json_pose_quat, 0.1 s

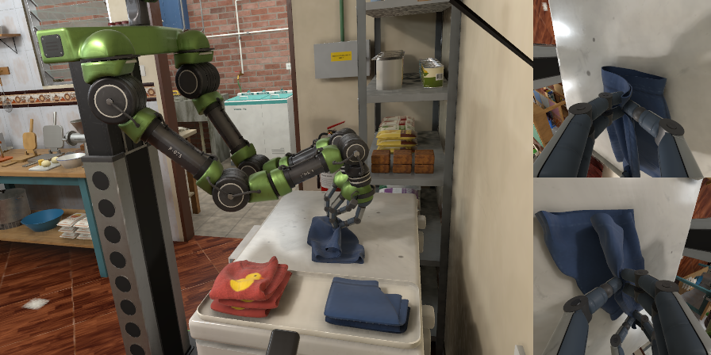R 600 -4 81, -48 7 -87, -87 -9 48, 0, tips 0 -8 146, 12 7 147, -12 6 148. L 555 122 61, -47 -12 -88, 88 5 -48, 0, tips 0 9 144, 12 -4 146, -12 -3 147. Base. Camera 791 -1122 598, -32 90 -30, 95 31 -9
{"right": {"position": [0.600, -0.004, 0.081], "rotation": [0.145, 0.710, -0.657, -0.207], "gripper": 0.000, "thumb": [0.000, -0.008, 0.146], "index": [0.012, 0.007, 0.147], "middle": [-0.012, 0.006, 0.148]}, "left": {"position": [0.555, 0.122, 0.061], "rotation": [0.136, -0.658, -0.711, 0.208], "gripper": 0.000, "thumb": [0.000, 0.009, 0.144], "index": [0.012, -0.004, 0.146], "middle": [-0.012, -0.003, 0.147]}, "base": [0.000, 0.000, 0.000]}

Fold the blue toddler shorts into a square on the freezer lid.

{"right": {"position": [0.617, -0.003, 0.055], "rotation": [0.170, 0.705, -0.649, -0.230], "gripper": 0.001, "thumb": [0.000, 0.006, 0.139], "index": [0.012, -0.003, 0.142], "middle": [-0.012, -0.007, 0.142]}, "left": {"position": [0.566, 0.123, 0.046], "rotation": [0.162, -0.650, -0.705, 0.232], "thumb": [0.000, -0.003, 0.139], "index": [0.012, 0.005, 0.142], "middle": [-0.012, 0.009, 0.141]}}
